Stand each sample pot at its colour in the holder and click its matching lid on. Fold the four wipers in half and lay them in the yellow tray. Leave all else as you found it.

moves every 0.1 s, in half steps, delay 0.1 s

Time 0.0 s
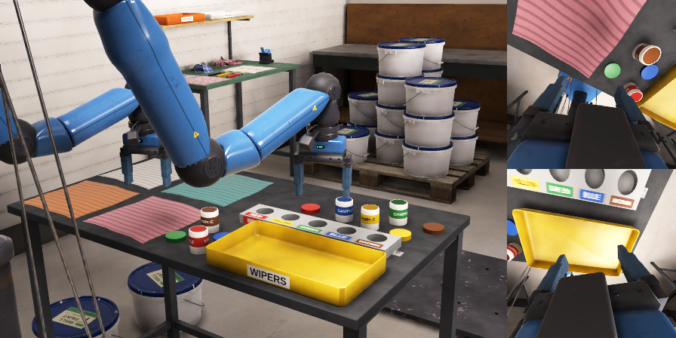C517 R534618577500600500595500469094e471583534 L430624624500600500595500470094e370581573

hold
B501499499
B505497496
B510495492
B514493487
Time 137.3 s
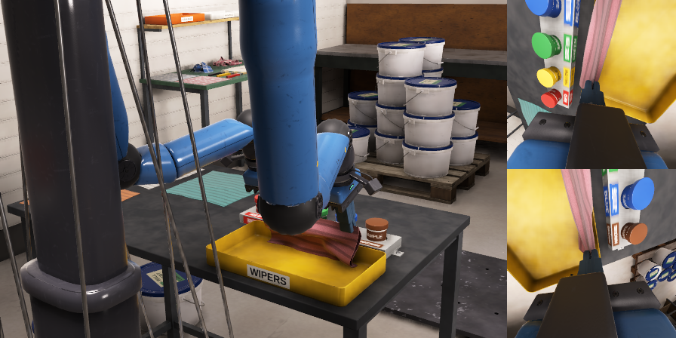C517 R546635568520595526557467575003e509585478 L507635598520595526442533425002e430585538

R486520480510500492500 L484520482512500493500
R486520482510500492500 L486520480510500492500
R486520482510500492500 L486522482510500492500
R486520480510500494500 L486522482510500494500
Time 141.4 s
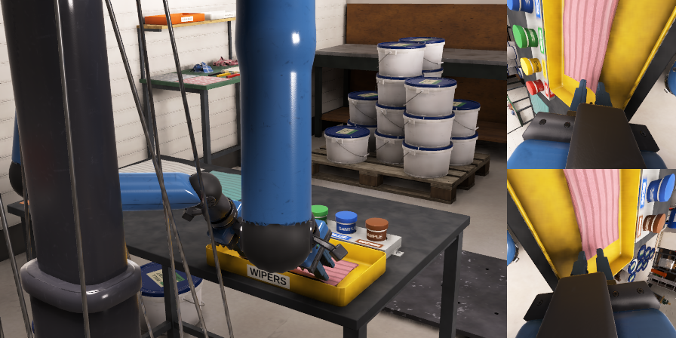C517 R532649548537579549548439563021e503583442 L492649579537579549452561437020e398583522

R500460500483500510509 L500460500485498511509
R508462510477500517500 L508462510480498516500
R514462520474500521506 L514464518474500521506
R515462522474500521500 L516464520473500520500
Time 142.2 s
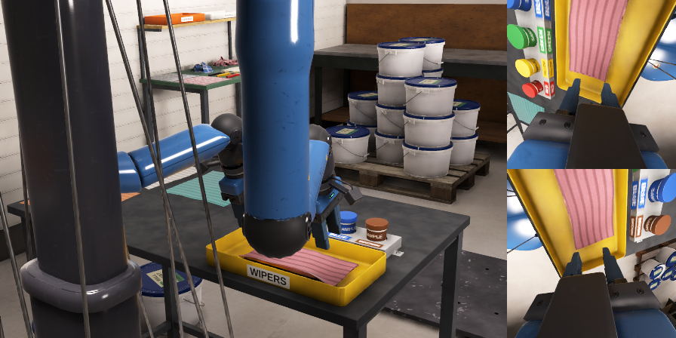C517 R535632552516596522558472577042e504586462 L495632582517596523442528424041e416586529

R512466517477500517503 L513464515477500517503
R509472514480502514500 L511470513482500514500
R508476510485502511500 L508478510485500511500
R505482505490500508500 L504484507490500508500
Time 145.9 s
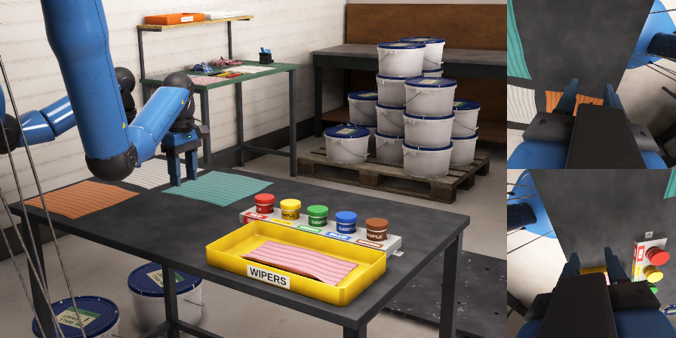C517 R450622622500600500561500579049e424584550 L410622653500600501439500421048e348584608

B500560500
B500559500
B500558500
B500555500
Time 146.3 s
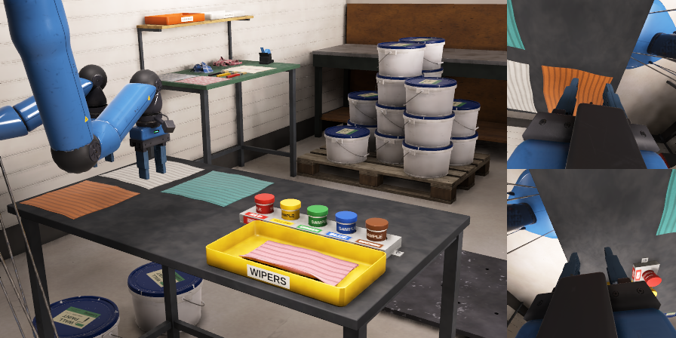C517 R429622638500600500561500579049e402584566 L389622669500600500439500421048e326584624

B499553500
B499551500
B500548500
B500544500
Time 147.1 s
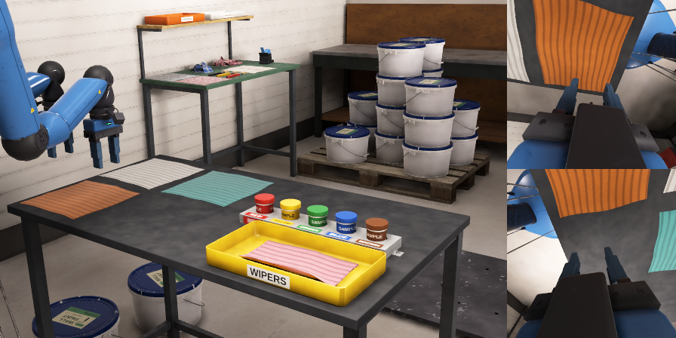C517 R396622663500600500561500579049e368584591 L357622693500600500439500421048e292584649

B500527500
B500523500
B500519500
B500515500
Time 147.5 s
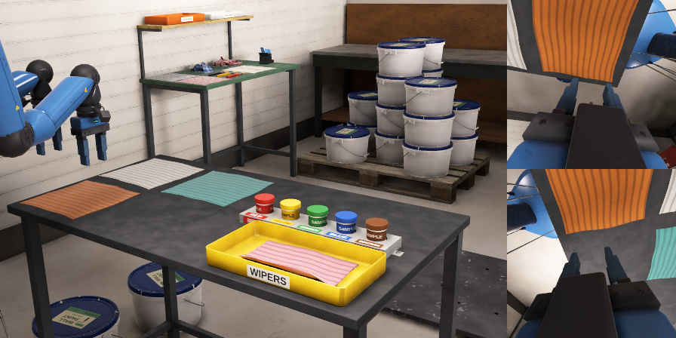C517 R385622671500600500561500579049e358584599 L345622702500600500439500421048e282584657

B500510500
B500505500
hold
hold
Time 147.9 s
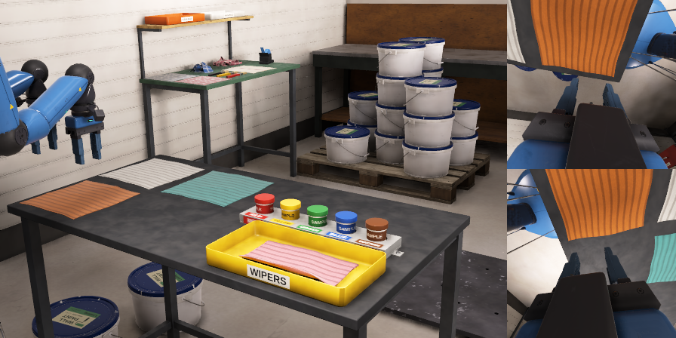C517 R381622674500600500561500579049e355584602 L341622705500600500439500421048e279584660

hold
hold
hold
R499504504 L500504502
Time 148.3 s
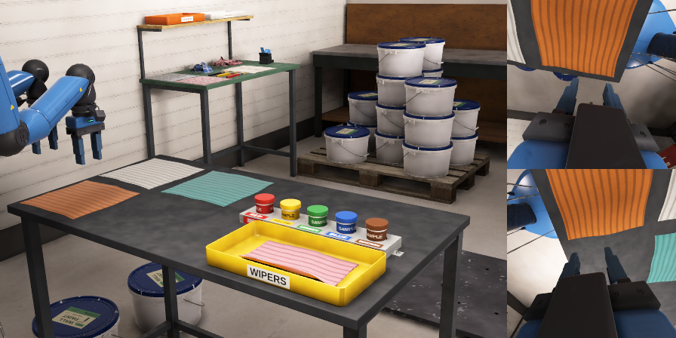C517 R382622674500600500561500579049e355584601 L342622704500600501439500421048e279584660

R501510504 L501510504
R505518505 L504518507
R506526508 L506526508
R507534512 L508534510
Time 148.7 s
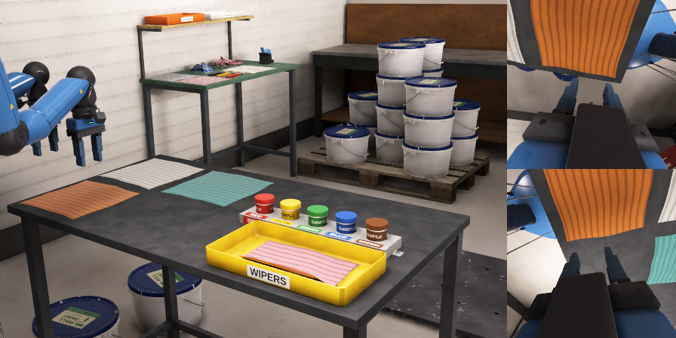C517 R382624675500600500561500579049e355584602 L342624705500600500439500421048e279584660

R508540516 L507542514
R508546518 L508546516
R510550519 L510550519
R510550519 L510550519500498500500
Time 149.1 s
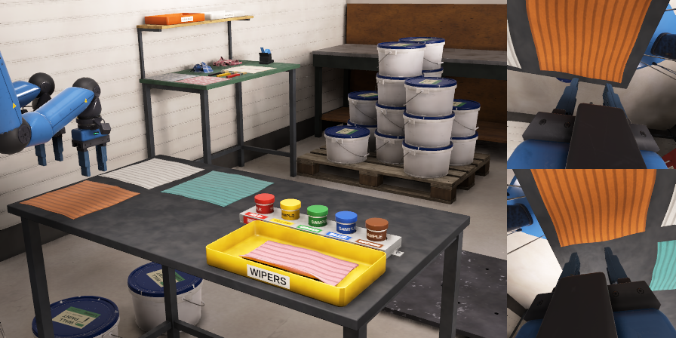C517 R384633678500600500561500579049e356583604 L344633708500600500439500421048e280583661

R510550519 L510550517
R510550519500498500500 L511552515
R509552514 L509552514500500498500
R506548510 L504548509
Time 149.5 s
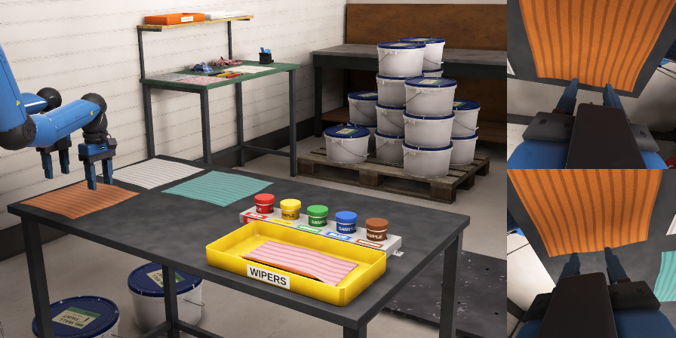C517 R386645682500600499561501580049e358582608 L346645712499600500440500420048e283582664

R501544504 L501544504
R500538502 L501536502
R500530500 L500528500
R500518500 L500520498
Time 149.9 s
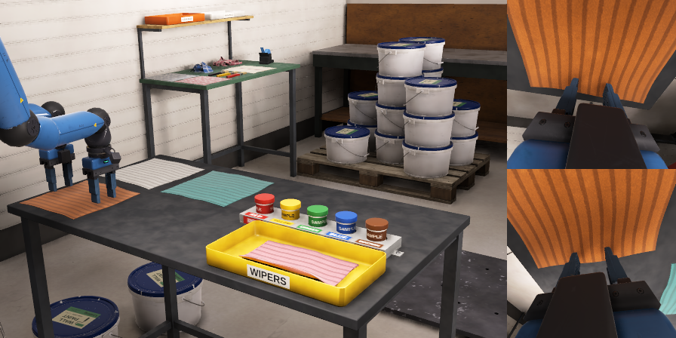C517 R387655684500600499560501580049e359581611 L347655714500600500440500420048e285581666

R500512500 L500512498
L500506500
hold
R500504498500500500500
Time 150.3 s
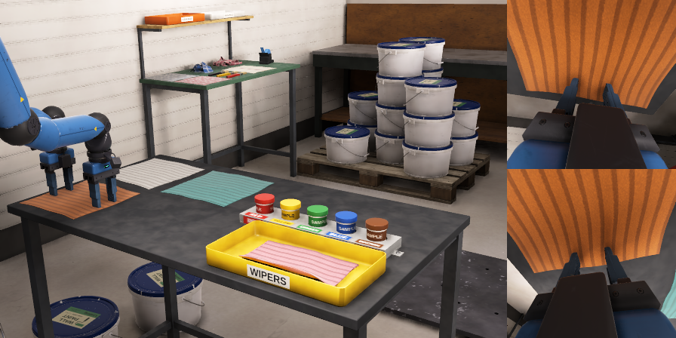C517 R387658684500600500560500580049e359581612 L347658714500600500440500420048e285581666

hold
R499504498500500500494 L498504500500500500494
hold
hold
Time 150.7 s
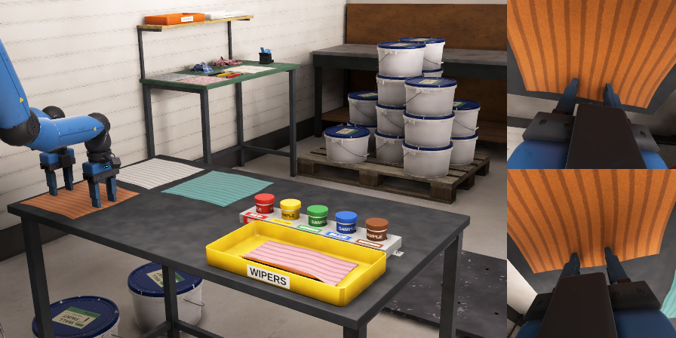C517 R387658684500600500560500580048e359581611 L347658714500600500440500420048e285581666

hold
R500504500
hold
R500504500500500500493 L500504500500500500493
hold
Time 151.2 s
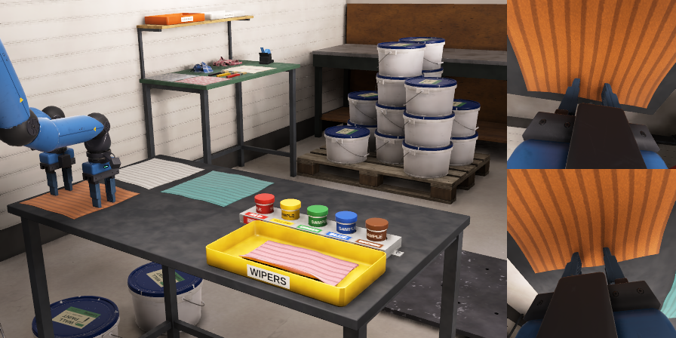C517 R387658684500600500560500580043e359581611 L347658714500600500440500420043e285581666

R500504500500500500493 L500504500500500500493
hold
R502504500500500500494 L500504500498500500494
hold
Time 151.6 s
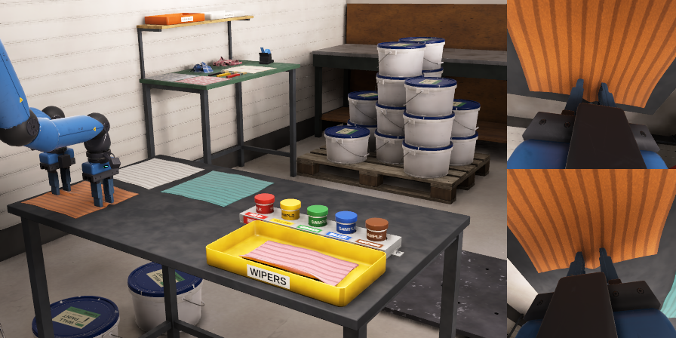C517 R387658684500600500560500580030e359581611 L347658713500600501440500420030e285581666

hold
R502504500500500500493 L500504500500500500493
hold
hold
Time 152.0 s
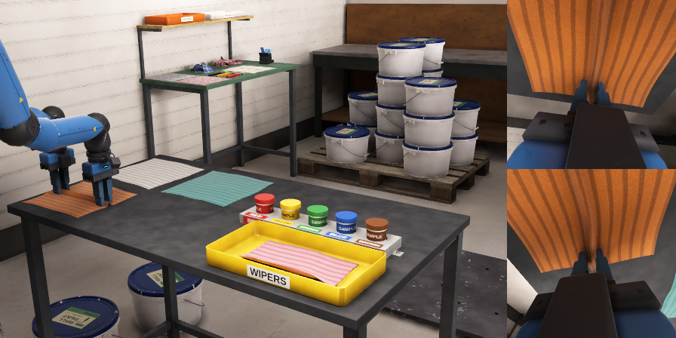C517 R387658684500600500560500580019e359581611 L347658714500600500440500420019e285581666

R500504500500500500493 L498504500500500500493
hold
hold
R500504500500500500495 L500504500500500502495
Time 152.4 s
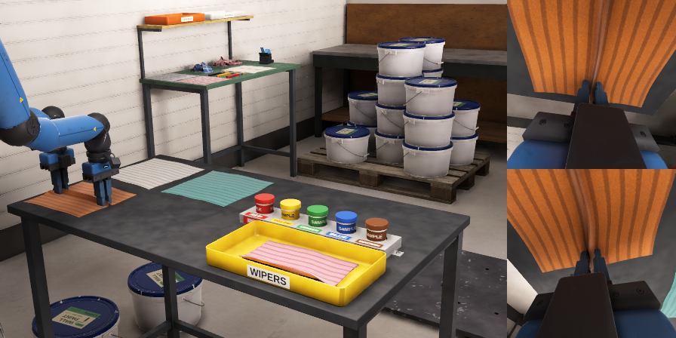C517 R387658684501600500561500580012e359581611 L347658713500600501440501420012e285581666

hold
R500504500500500502503 L500504500498500500503
R500504500500500502495 L498504500498500500495
hold
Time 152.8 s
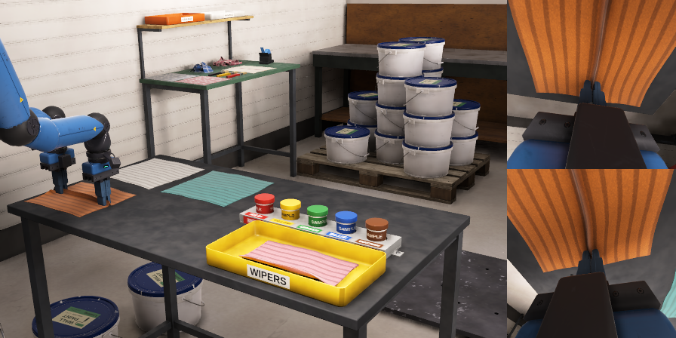C517 R387658684501600500561500580006e359581612 L347658714500600500440500420005e286581666

hold
hold
hold
hold
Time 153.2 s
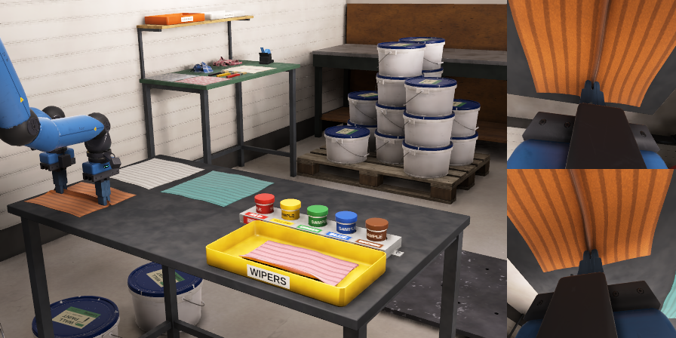C517 R387658684500600500561500580003e359581612 L347658714500600500440500420002e285581666

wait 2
R500498500 L500498500
R500492500 L500492500
R500480500 L500480500
R500470498 L498470500
R500460498 L498460500
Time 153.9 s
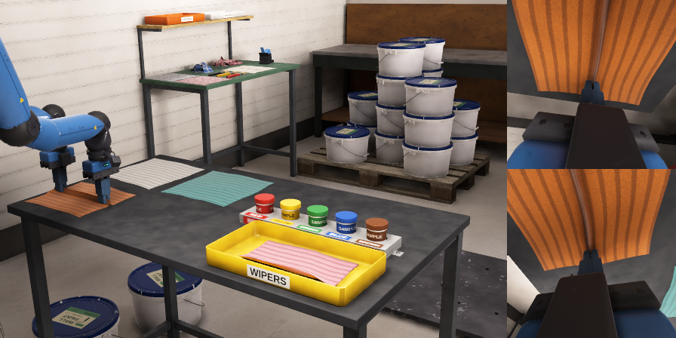C517 R387656684500600500561500580003e359581611 L347656714500600500440500420002e285582666

R500454498 L498454500
R500452500 L500452500
R500450500 L500450500
R500450500500500498500 L500450500502500500500
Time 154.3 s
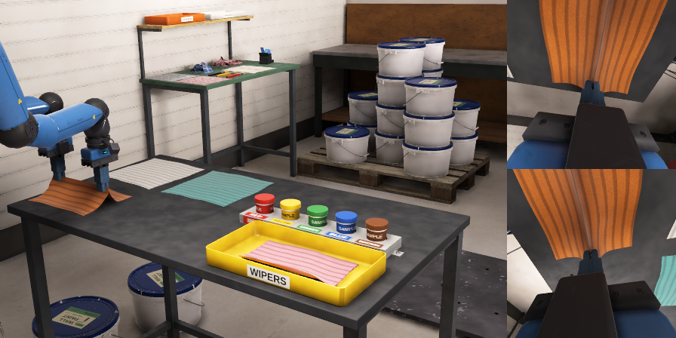C517 R387646684500600500561500580003e358582610 L347646713500600500440500420002e284582665

R498450500502500499500 L500450500502500499500
R498450500505500497500 L500450500505500497500
R500450500508500494500 L498450500507500496500
R500450500508500494500 L498450500508500494500
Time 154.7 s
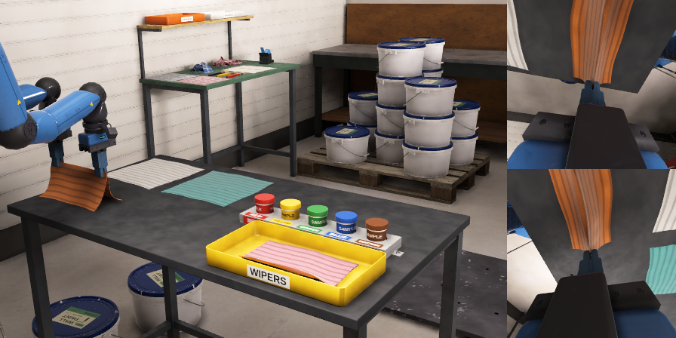C517 R387635684501600502561497580003e357582608 L347635714502600502440503420002e283582664

R500450498508500494500 L500450500508500494500
R500452500508500494500 L502452500508500494500
R500454500508500494500 L502454500510500494500
R500458500508500494500 L500460500507500496500
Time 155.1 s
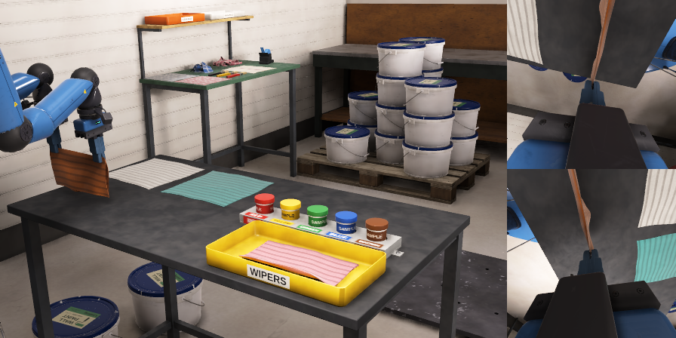C517 R387624684506599509560489579003e356583605 L347624714507599508440511421002e281583662

R500466500505500495500 L500466500505500495500
R500476500503500497500 L500476500505500497500
R500484500502500499500 L500486500
L500492500
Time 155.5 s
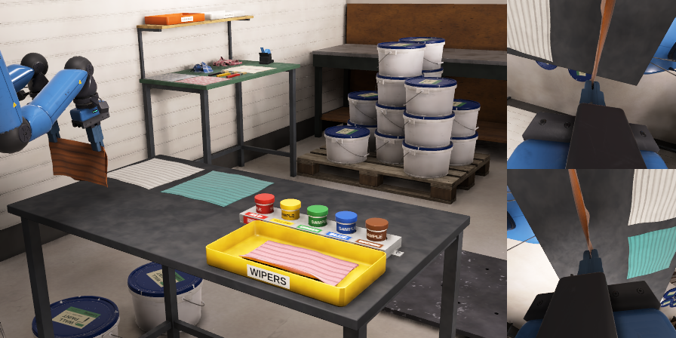C517 R387616684510599513560484579003e355583605 L347616714510599513440517421002e280583661

L500496500500500498500
hold
hold
hold
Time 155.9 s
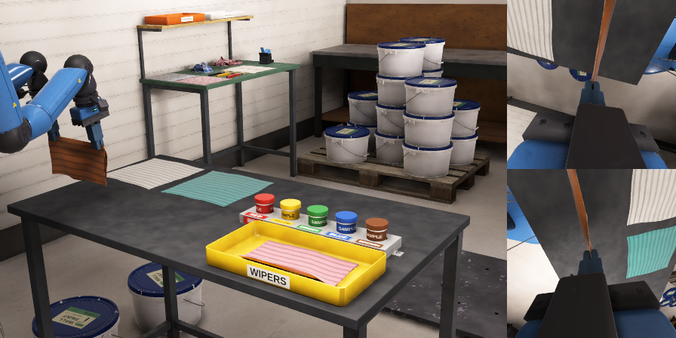C517 R387615684510599513560483578003e355583605 L347615714511599514440517422002e280584661

B500499500
B500497500
B500493500
B500488500
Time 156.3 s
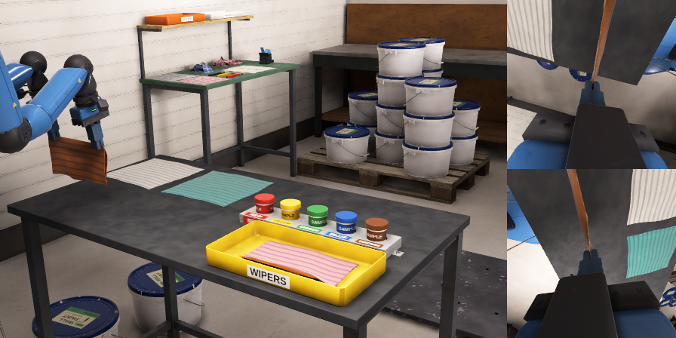C517 R387615684510599513560483578003e356583604 L347615713511598514441517421002e280584661

B500483500
B500478500
B500474500
B500471500
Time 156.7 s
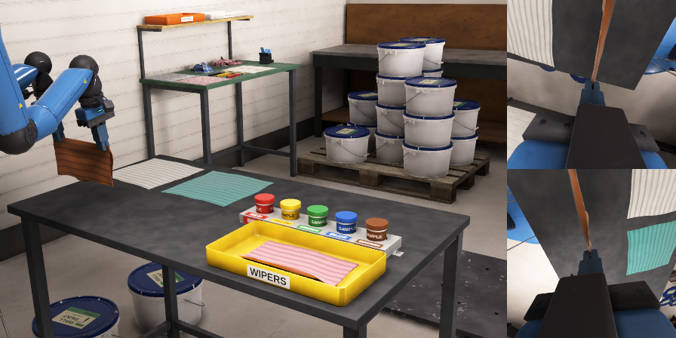C517 R392615679510599513560483578003e362583600 L353615709511599513441517421002e286584656

B500467500
L500500500 B500463500
B500460500
B500456500
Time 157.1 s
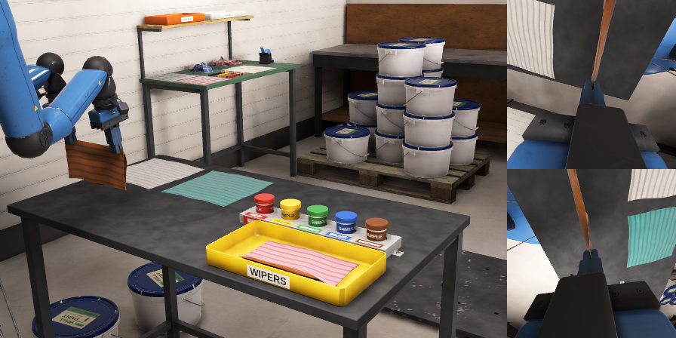C517 R404615671510599513560483578003e373583591 L364615700511599514441517421002e297584648

B501452500
B501450500
B500448500
B500445500
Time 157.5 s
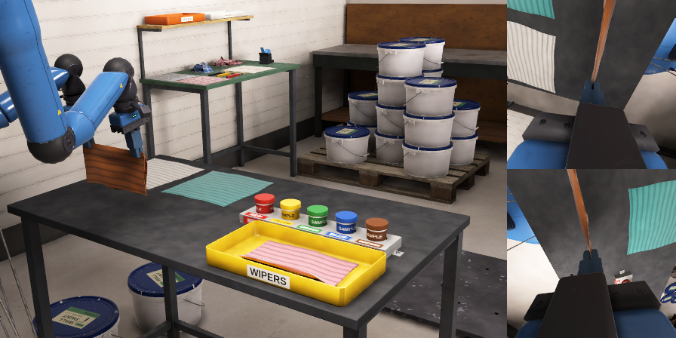C517 R421615658510599513560483578003e390583579 L381615688511598514441517421002e314584635

B500443500
B500441500
B500440500
B500439500
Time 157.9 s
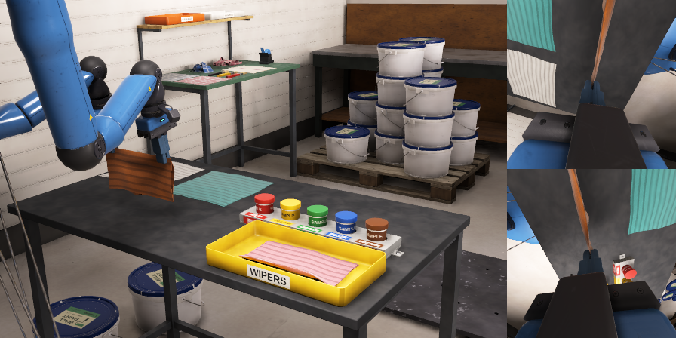C517 R441615643510599513560483578003e410583563 L401615672511599514441517421002e334584620

B500438500
B500436500
B501436500
B501437500
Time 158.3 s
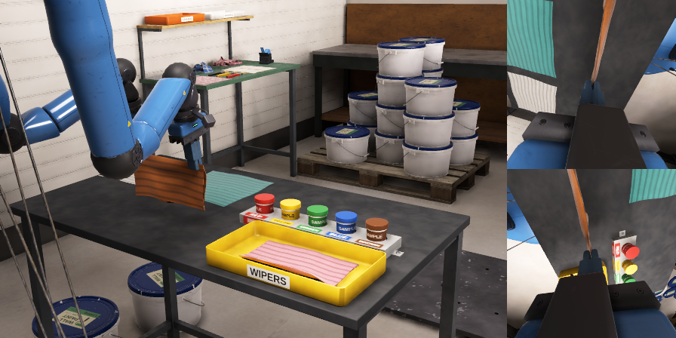C517 R463615626510599513560483578003e432583547 L423615656511599514441517421002e356584603

B500438500
B500438500
R498498500500500498500 B500439500
B500440500
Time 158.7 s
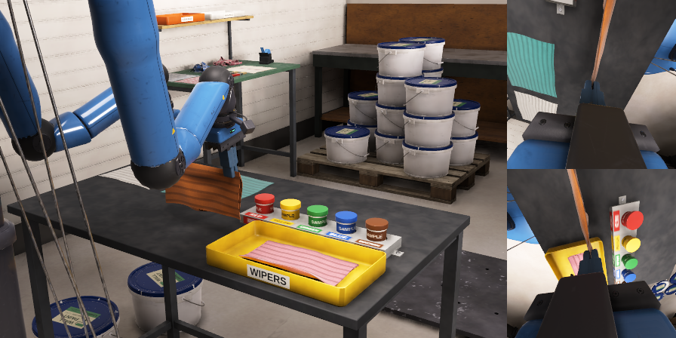C517 R483616611510599513560483578003e454583530 L443615641510599514440517422002e378584586

B500442500
B500444500
B500446500
B500449500
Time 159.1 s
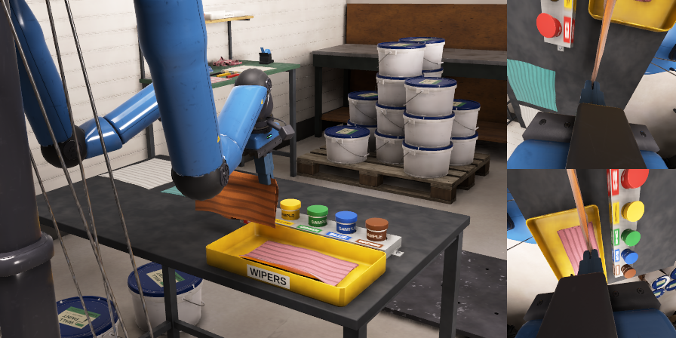C517 R504615595511598514560483578003e475583514 L464615625510598514440517422002e399584570

B500452500
B500455500
B501458500
B500461500
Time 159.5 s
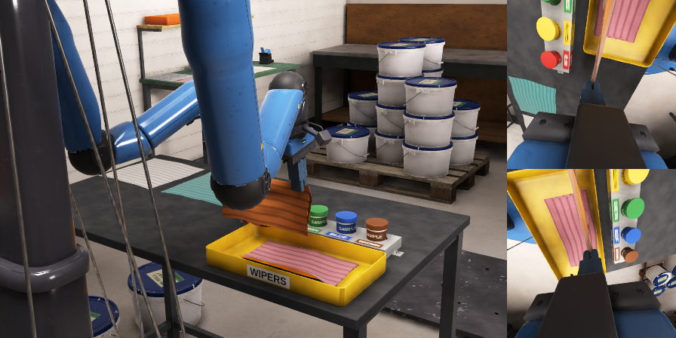C517 R523615580511598514560483578003e492583501 L484615610510599514440517422002e416584557

R500500502 B500465500
B500469500
B500473500
B500477500
